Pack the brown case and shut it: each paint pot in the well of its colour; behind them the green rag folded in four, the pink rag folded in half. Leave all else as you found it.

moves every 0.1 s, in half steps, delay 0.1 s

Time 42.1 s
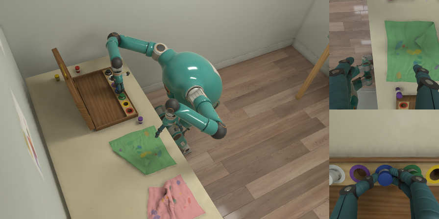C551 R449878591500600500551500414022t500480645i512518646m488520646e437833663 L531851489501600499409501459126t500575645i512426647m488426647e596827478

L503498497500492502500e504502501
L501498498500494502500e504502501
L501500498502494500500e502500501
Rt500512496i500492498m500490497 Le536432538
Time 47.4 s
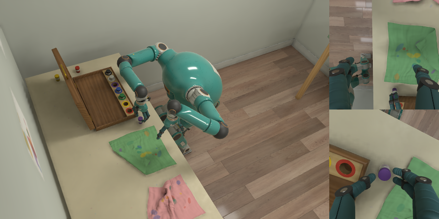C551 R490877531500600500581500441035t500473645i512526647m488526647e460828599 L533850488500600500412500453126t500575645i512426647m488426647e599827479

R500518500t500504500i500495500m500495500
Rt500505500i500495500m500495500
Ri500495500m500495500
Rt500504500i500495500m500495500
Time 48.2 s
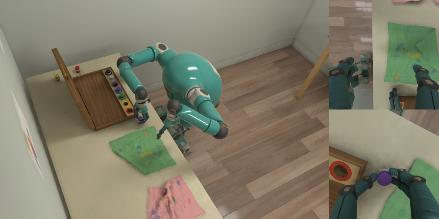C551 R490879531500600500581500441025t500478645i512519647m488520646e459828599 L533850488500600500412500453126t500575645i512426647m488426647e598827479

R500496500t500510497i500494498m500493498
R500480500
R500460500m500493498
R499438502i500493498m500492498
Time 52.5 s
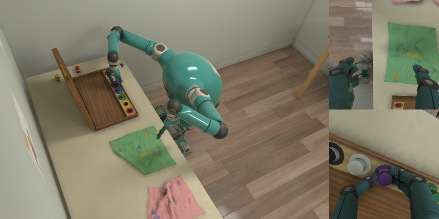C551 R442878604500600500581500441023t500479645i512519646m488520647e440830678 L533850488500600500412500453126t500575645i512426647m488426647e598827479

R500494500t500498500i500503500m500503500
R500480500t500497500i500504500m500504500
R500464500t500501500i500501500m500500499e504480501
R492448502t500493500i500508500m500507500
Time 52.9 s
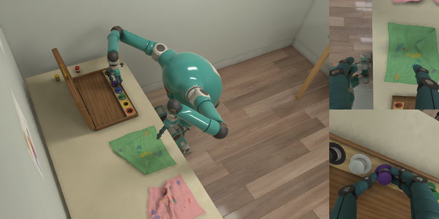C551 R442876604500600500581500441028t500476646i512521647m488522647e440830678 L533850488500600500412500453126t500575645i512426647m488426647e598827479

R484438508t500492500i500509500m500508500
R463450516
R442468525
R422484534
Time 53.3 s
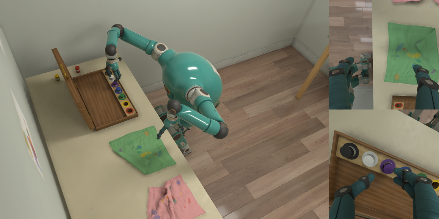C551 R436863607500600500581500441044t500469646i512530647m488530647e442826679 L533850488500600500412500453126t500575645i512426647m488426647e599827479

R411494541
R405500542
R405500542e502502508
R405500542e500500502
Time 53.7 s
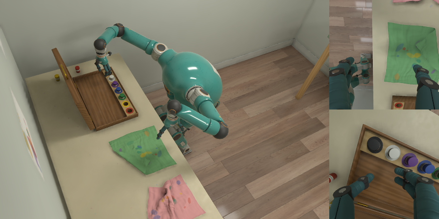C551 R419862614500600500581500441045t500468646i512531647m488530647e442827682 L533850488500600500412500453126t500575645i512426647m488426647e599827479

R405498542e496504493
R405500542e494502485
R405500542
R405498542
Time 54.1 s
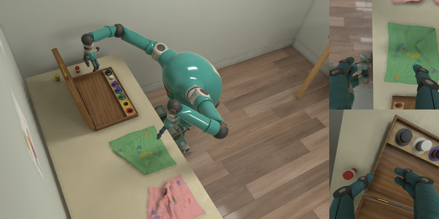C551 R399862624501600500581499441045t500468646i512531647m488531647e442827680 L533850488500600500412500453126t500575645i512426647m488426647e599827479

R407498540
R414500536
R427506531
R451518520502500501500
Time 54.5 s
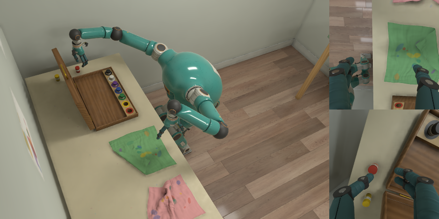C551 R379862633501600499581499441045t500468646i512531647m488531647e439828671 L533850488500600500412500453126t500575645i512426647m488426647e599827479

R471528509
R486524503
R496514501
hold
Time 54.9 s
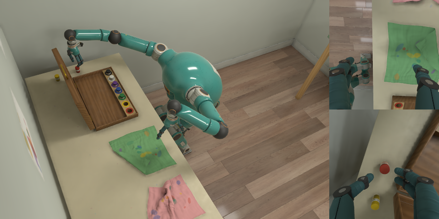C551 R372867637501600500581500441045t500468646i512531647m488531647e437830665 L533850488500600500412500453126t500575645i512426647m488426647e599827479

hold
hold
hold
R500514498t500501500i500499500m500499500
R501528498t500504499i500497499m500497499
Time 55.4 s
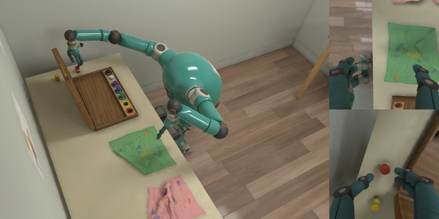C551 R372867637500600500581500441045t500468646i512531647m488531647e437830665 L533850488500600500412500453126t500575645i512426647m488426647e599827479

R502538500t500503500i500497500m500497500
R502542500t500505500i500495500m500495500
R500538500t500504500
R500530500t500505500i500495500m500496500
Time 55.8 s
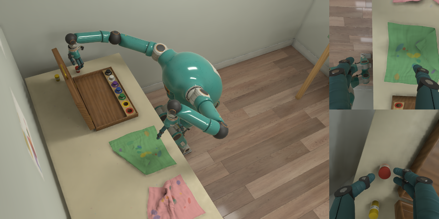C551 R372876636500600500581500441037t500472645i512527646m488527646e437834669 L533850488500600500412500453126t500575645i512426647m488426647e599827479

R500516500t500505500i500495500m500495500
R500506500t500505500
Rt500505500i500496500m500496500
Rt500505500i500495500m500496500
